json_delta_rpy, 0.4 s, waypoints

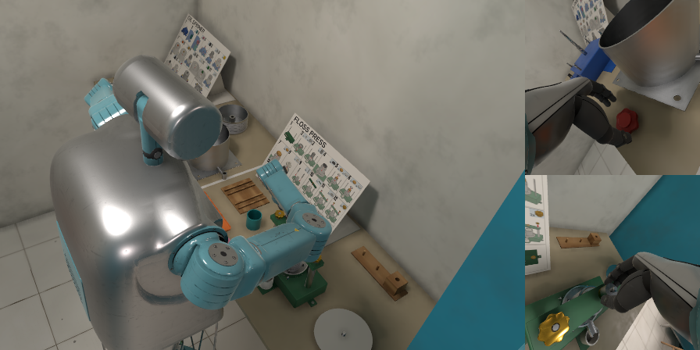R 460 -7 205, 1 0 -100, 48 -88 1, 20, tips 14 29 124, 24 62 125, 6 66 125. L 315 596 49, 0 2 -100, -38 -92 -2, 68, tips 15 -5 124, 24 -88 126, 6 -88 125. Base. Camera -200 -653 1264, 45 58 -68, 84 -53 10

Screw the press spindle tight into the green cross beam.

{"right": {"position": {"x": -0.7, "y": -0.5, "z": 0.0}, "rotation": {"roll": 0.0, "pitch": 0.1, "yaw": 0.0}, "grip": 0.20, "thumb": {"thumb_x": -0.4, "thumb_y": -0.8, "thumb_z": 0.1}, "index": {"index_x": -0.1, "index_y": 0.9, "index_z": 0.0}, "middle": {"middle_x": -0.8, "middle_y": 0.5, "middle_z": 0.0}}, "left": {"position": {"x": -0.9, "y": -0.2, "z": 0.4}, "thumb": {"thumb_x": 0.1, "thumb_y": 0.1, "thumb_z": 0.0}, "index": {"index_x": 0.0, "index_y": -0.2, "index_z": 0.0}, "middle": {"middle_x": 0.0, "middle_y": -0.2, "middle_z": 0.0}}, "base": {"forward": 0.3, "left": -0.2, "turn_left": 0.0}}
